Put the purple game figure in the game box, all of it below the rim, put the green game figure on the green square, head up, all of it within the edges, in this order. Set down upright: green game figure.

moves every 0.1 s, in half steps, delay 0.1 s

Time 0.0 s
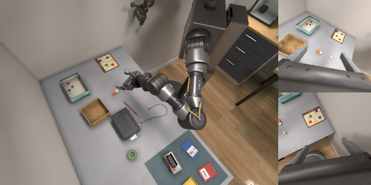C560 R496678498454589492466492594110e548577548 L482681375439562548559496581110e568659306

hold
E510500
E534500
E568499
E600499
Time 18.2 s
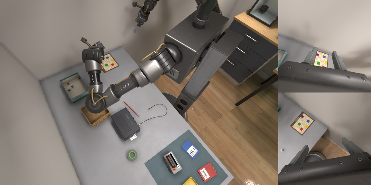C560 R500678499455589513511491599110e568577522 L428677439464554576579474555050e454667329

L500600549461494490500e457476597
L501598548460494491497e460470598
L504598546460496491500e467470603
L504596546460496491500e473470610
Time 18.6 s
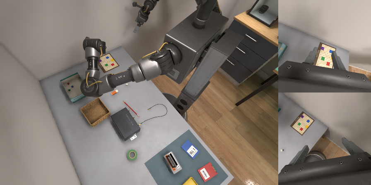C560 R500677499455589513511491599110e568577522 L428697449466574558576485563047e446664349

L504586540466496494500e482470602
L504574536472496496496e489474590
L500564528478496496500e495478571
L500556523484498498500e496482554
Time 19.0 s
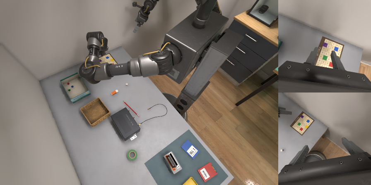C560 R500678500455589513511492599110e568577522 L429714458468587539574497568043e442658369

L495552518e502498535
L491546514496500500497
L490536509
L495526507
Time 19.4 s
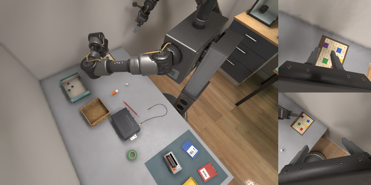C560 R500678500455589512511492599110e568577522 L427725461469589533573501568040e442657378

L499514504
hold
hold
hold
hold
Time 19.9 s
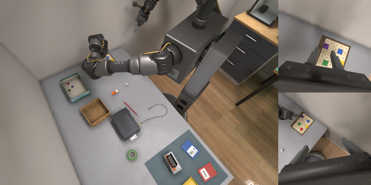C560 R500678500455589512511492599110e568577522 L427727462469589533573501568040e442659378

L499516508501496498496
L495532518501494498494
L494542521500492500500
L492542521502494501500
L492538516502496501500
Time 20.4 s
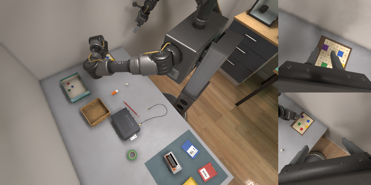C560 R500678500455589512511492599110e568577522 L426733464468589532571500571040e443662382

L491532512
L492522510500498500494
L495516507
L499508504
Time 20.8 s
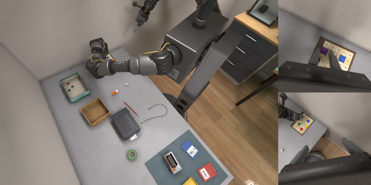C560 R500678499455589513511491599110e568577522 L424740467468589531569499572028e445666385

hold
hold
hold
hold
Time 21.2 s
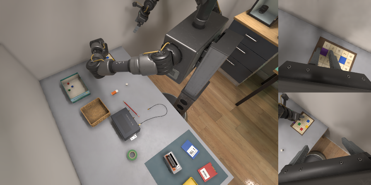C560 R500678500455589512511492599110e568577522 L424741468468589531569499573028e445666385

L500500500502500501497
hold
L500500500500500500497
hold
